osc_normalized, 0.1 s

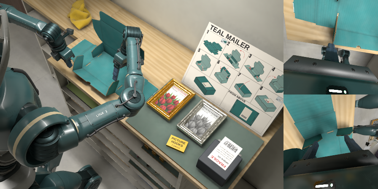R 512 -72 84, -27 7 -96, -96 -2 27, 85. L 396 156 70, 13 -6 -99, -3 -100 6, 0. Base. Camera -59 -721 1124, 42 40 -81, 67 -74 -1

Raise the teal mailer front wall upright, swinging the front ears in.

[-0.013, 0.004, 0.011, -0.010, 0.026, 0.002, -0.74, 0.031, -0.002, -0.001, 0.000, 0.000, 0.000, 1.00, 0.000, 0.000, 0.000]
